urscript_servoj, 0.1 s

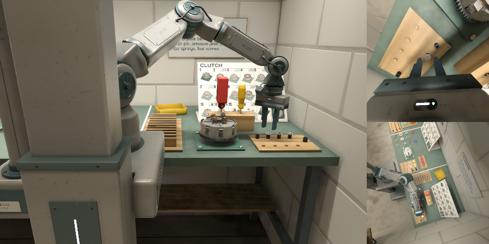R joints 30 61 -52 84 51 61 -49, 349 -518 843, 0 0 -100, 70 71 0, 30. Torso joints 499. Base. Camera -573 -177 1155, 95 -2 -31, -1 -100 1
servoj([0.5288, 1.0588, -0.9082, 1.4657, 0.8987, 1.0683, -0.8585])
rq_move(185)
set_torso([0.499])
set_base([0.000, 0.000, 0.0000])

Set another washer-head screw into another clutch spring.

servoj([0.5335, 1.0618, -0.9053, 1.4614, 0.9021, 1.0626, -0.8602])
set_base([0.000, 0.000, -0.0003])
